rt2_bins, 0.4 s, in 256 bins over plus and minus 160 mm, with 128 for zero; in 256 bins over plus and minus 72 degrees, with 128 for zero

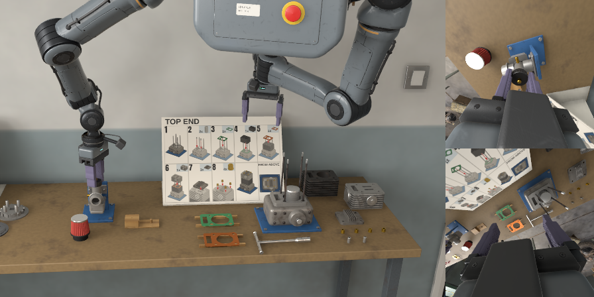R 387 66 332, 0 0 -100, 0 -100 0, 94. L 207 551 136, 0 0 -100, 99 -11 0, 34. Base. Camera -1300 -181 927, 90 20 -38, 23 -97 3

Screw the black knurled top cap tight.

0 128 128 128 128 128 128 0 128 128 128 128 128 108 255 128 128 128
